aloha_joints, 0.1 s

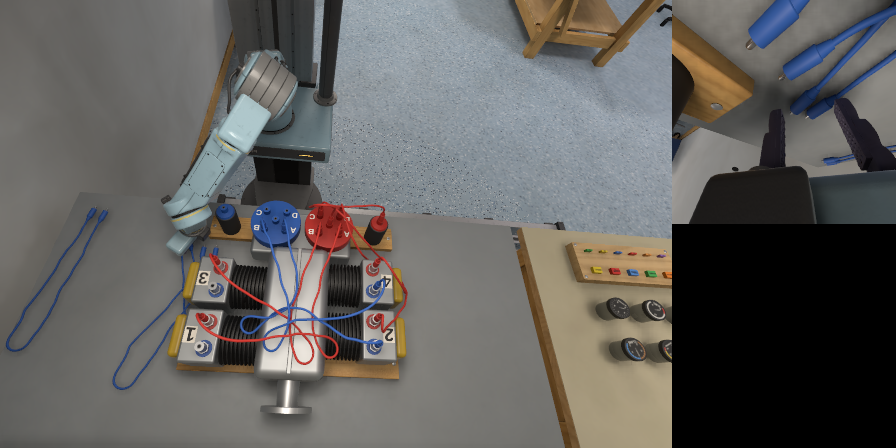R joints -15 52 -41 108 21 41 -116, 523 -153 37, -11 -22 -97, 91 -42 0, 46. Torso joints 576. Base. Camera 900 172 883, -47 7 -88, -3 99 10
[-0.267, 0.911, -0.713, 1.885, 0.364, 0.713, -2.026, 0.63, 0.576, 0.000, 0.000, 0.000]

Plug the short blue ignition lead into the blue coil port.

[-0.373, 1.000, -0.816, 1.858, 0.290, 0.744, -1.919, 0.63, 0.576, 0.000, 0.000, 0.000]
